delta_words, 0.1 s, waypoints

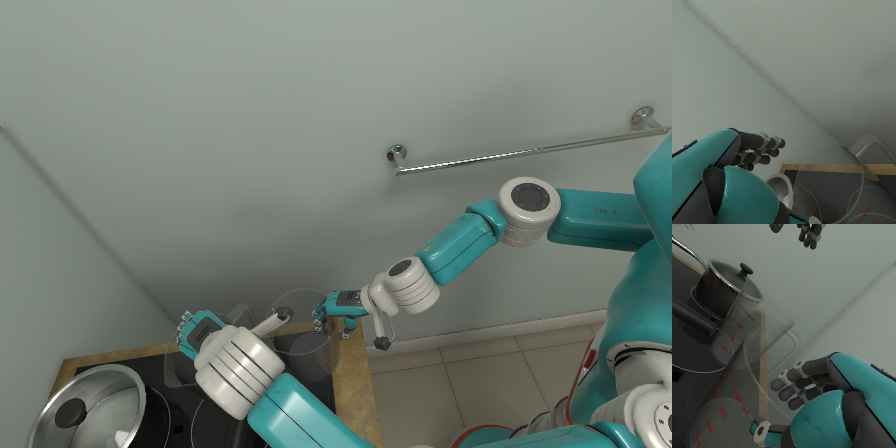R -65 546 277, -34 92 -17, -91 -28 31, 22, tips 10 14 82, 14 46 83, 3 46 83, -8 46 80, -19 50 73. L -198 438 224, -15 95 29, 78 29 -55, 63, tips 10 8 81, 14 -69 82, 3 -70 83, -8 -70 80, -19 -69 68. Camera 687, -8 73 68, 99 10 0

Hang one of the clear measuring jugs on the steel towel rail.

R down 23 tipaway 0 close 10t500504500i500492500m500494500r500494500l501495500 L right 0 tipaway 0
